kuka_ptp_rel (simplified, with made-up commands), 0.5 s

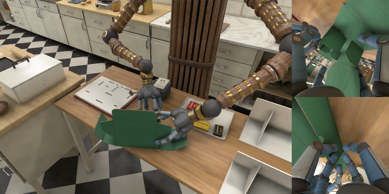R joints 60 45 -115 113 21 -59 -72, 618 -40 56, 49 33 -81, -73 67 -17, 26, tips 0 -23 178, 23 0 179, 0 23 179, -23 -1 179. L joints 45 71 -121 86 128 -23 -76, 698 50 76, 17 -75 -64, -9 64 -77, 143, tips 0 78 178, 85 0 179, 0 -85 179, -85 -1 179. Torso joints 518. Base. Camera 1333 276 863, -69 -33 -65, -41 91 -3

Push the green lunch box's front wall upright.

R: GRIP(26.2)
R: SET_ring({ring_x 0.9, ring_y 1.9, ring_z 0.0})
L: PTP_REL {A1 -0.58, A2 1.39, A3 -2.07, A4 2.30, A5 -0.72, A6 5.47, A7 4.48}
L: GRIP(172.2)
L: SET_thumb({thumb_x 0.0, thumb_y -26.1, thumb_z 9.0})
L: SET_index({index_x -5.4, index_y 0.1, index_z 0.0})
L: SET_middle({middle_x 0.0, middle_y 4.4, middle_z 0.0})
L: SET_ring({ring_x 2.3, ring_y 2.3, ring_z 0.3})
